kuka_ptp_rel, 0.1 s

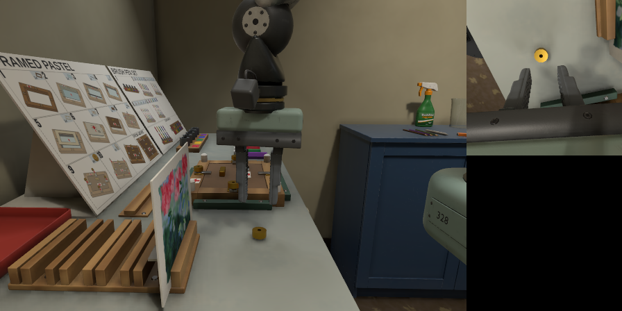R joints 12 20 -3 138 2 22 83, 365 -83 65, 0 0 -100, 99 -17 0, 32. Torso joints 513. Base. Camera 392 326 219, 2 -97 -23, -100 -2 0

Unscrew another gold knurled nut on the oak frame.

PTP_REL {A1 -1.78, A2 0.33, A3 -3.56, A4 -1.01, A5 2.80, A6 0.99, A7 8.43}
